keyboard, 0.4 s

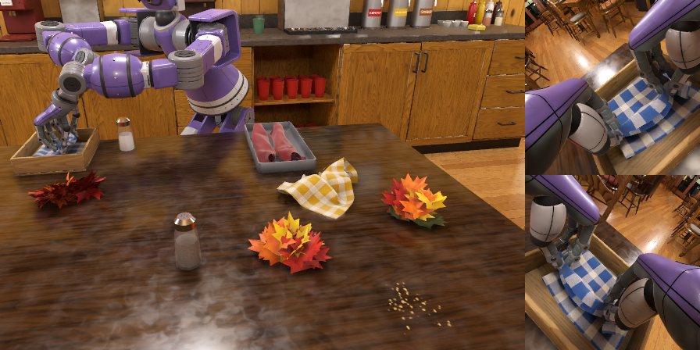R -602 435 1205, 8 99 -7, -89 4 -45, 0, tips 16 42 122, 21 56 125, 4 57 124, -12 53 121. L -583 436 1100, 5 99 9, 100 -5 -4, 1, tips 16 -42 123, 21 -57 125, 4 -59 125, -13 -53 121. Base. Camera 1258, 0 44 90, 100 0 0

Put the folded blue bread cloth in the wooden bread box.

R> d3 f8 w3 e1 l2 L> d2 f8 w3 e1 l1 x1
